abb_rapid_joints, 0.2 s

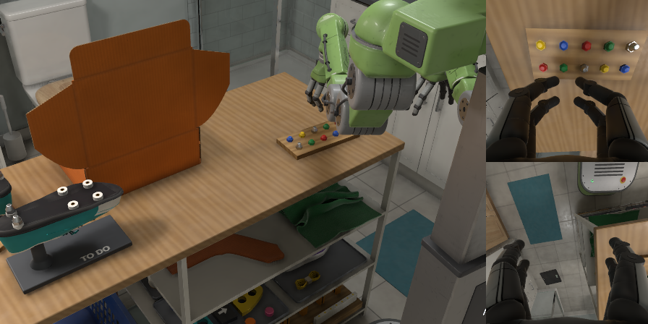R joints 24 -31 86 60 114 155 0, 415 -344 113, 0 0 -100, 0 100 0, 126, tips 18 -74 147, 18 74 147, -18 74 147, -18 -74 147. L joints -27 38 17 56 125 141 65, 585 -60 100, 2 0 -100, -5 100 0, 23, tips 18 20 147, 18 -20 147, -18 -20 146, -18 20 146. Torso joints 742. Base. Camera -639 887 982, 71 -38 -59, -47 -88 1
T_ROB_R: MoveAbsJ [23.6,-30.8,86.0,60.2,114.0,154.9,0.4], vmax, fine, tool0;
T_ROB_R: g_MoveTo 126.1;
T_ROB_R: Set_thumb [18.4,-73.8,146.7];
T_ROB_R: Set_index [18.4,73.6,146.7];
T_ROB_R: Set_middle [-18.4,73.6,146.7];
T_ROB_R: Set_ring [-18.4,-73.6,146.7];
T_ROB_L: MoveAbsJ [-27.3,38.0,17.0,55.7,124.6,141.0,65.5], vmax, fine, tool0;
T_ROB_L: g_MoveTo 23.5;
T_ROB_L: Set_thumb [18.4,19.8,146.6];
T_ROB_L: Set_index [18.4,-19.7,146.6];
T_ROB_L: Set_middle [-18.4,-19.7,146.5];
T_ROB_L: Set_ring [-18.4,19.6,146.5];
Set_torso [741.5];
Set_base [0.0,0.0,0.0];

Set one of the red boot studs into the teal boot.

T_ROB_R: MoveAbsJ [23.7,-30.6,86.0,60.0,114.1,154.8,0.4], vmax, fine, tool0;
T_ROB_L: MoveAbsJ [-28.6,40.4,14.3,54.4,126.8,138.0,69.0], vmax, fine, tool0;
T_ROB_L: Set_thumb [18.4,20.0,146.6];
T_ROB_L: Set_index [18.4,-20.0,146.7];
T_ROB_L: Set_middle [-18.4,-20.5,146.6];
T_ROB_L: Set_ring [-18.4,20.4,146.6];
Set_base [-0.2,0.2,0.0];
